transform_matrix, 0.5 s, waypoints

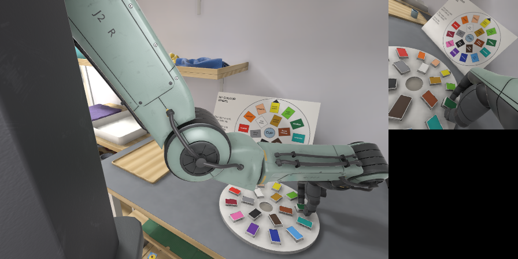R 216 -543 31, 0 0 -100, 96 -26 0, 12, tips 19 33 149, 21 75 151, 8 54 76, -13 52 68. Base. Camera -204 -163 484, 91 -10 -40, -11 -99 0
matrix: 0.263 0.965 0.000 0.216 0.965 -0.263 0.003 -0.543 0.003 -0.001 -1.000 0.031; gripper: 0.012; thumb: 0.019 0.033 0.149; index: 0.021 0.075 0.151; middle: 0.008 0.054 0.076; ring: -0.013 0.052 0.068
base: 0.000 0.000 0.000

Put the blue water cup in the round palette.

matrix: 0.268 0.964 -0.001 0.225 0.964 -0.268 0.001 -0.536 0.001 -0.001 -1.000 0.067; gripper: 0.033; thumb: 0.019 0.019 0.149; index: 0.019 0.091 0.150; middle: 0.008 0.053 0.086; ring: -0.013 0.050 0.077
